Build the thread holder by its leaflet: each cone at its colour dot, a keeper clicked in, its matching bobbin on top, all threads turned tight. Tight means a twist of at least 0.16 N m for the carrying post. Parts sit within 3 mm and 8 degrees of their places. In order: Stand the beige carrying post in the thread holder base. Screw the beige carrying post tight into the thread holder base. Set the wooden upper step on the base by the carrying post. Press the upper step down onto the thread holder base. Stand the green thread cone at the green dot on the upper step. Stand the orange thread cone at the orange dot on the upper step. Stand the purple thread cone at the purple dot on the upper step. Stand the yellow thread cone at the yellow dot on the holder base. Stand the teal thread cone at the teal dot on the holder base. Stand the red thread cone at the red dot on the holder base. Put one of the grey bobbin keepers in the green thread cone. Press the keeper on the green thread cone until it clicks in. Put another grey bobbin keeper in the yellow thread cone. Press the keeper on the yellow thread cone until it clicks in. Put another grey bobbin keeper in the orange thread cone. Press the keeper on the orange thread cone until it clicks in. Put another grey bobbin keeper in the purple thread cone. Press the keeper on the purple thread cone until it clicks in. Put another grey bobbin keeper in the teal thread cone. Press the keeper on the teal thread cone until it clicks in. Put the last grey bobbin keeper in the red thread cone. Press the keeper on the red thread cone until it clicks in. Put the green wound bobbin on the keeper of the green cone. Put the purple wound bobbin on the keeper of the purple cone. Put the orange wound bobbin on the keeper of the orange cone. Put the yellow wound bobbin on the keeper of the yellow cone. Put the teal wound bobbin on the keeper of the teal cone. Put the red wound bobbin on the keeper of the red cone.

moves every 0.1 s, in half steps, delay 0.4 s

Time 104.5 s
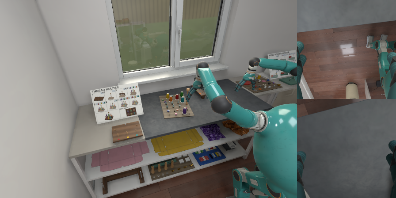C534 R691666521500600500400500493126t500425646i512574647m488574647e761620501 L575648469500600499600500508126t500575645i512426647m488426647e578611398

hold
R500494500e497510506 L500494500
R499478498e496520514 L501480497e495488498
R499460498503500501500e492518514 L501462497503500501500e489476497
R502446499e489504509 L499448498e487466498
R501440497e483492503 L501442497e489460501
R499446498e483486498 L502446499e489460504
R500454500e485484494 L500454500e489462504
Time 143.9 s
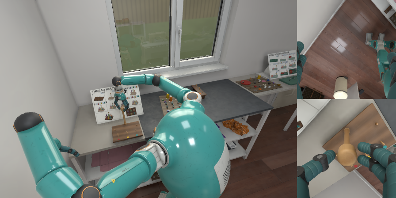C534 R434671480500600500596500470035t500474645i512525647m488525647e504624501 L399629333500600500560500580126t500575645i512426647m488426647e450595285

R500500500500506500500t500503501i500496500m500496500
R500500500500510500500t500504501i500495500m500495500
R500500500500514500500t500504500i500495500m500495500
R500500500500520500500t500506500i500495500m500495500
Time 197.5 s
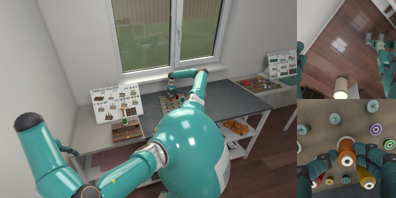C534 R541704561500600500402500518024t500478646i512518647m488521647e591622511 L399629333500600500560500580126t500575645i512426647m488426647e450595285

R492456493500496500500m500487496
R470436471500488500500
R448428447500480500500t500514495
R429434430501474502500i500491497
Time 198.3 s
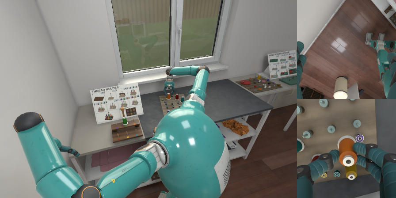C534 R533690554500600500400500507021t500481646i512518646m488520647e592618510 L399629333500600500560500580126t500575645i512426647m488426647e450595285

R412474412498456501500
R411476410498454501500
R411480410499452503500
R408484409499454503500
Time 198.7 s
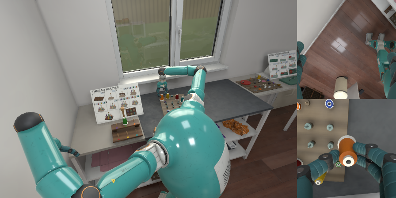C534 R514681535499600500402499479020t500482646i512518646m488520647e587618512 L399629333500600499560500580126t500575645i512426647m488426647e450595285

R408482409500454500500
R408484409500456500500
R411486410498458501500
R411490410498462501500e384510489
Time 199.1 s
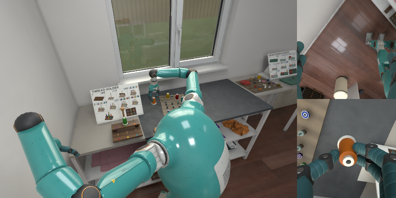C534 R495677516498600499415498447020t500482646i512517646m488520647e572624518 L399629333500600499560500580126t500575645i512426647m488426647e450595285

R409494411498464501500
R412500412499470503500
R419508417499476503500
R441518439500484500500
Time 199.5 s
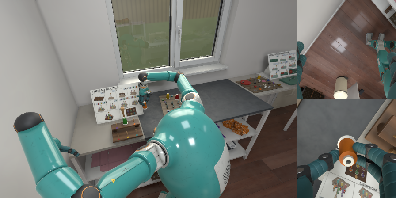C534 R475673496499600499437498423020t500482646i512518646m488520647e548631520 L399629333500600499560500580126t500575645i512426647m488426647e450595285

R464524463500490500500
R483518486
R496506497
R500500500
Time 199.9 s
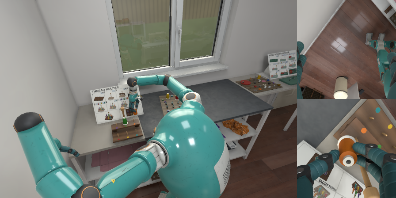C534 R457674478499600498454498411020t500482646i512518646m488520647e524633514 L399629333500600499560500580126t500575645i512426647m488426647e450595285

hold
hold
R502504499501500502500
R504508500500500504500
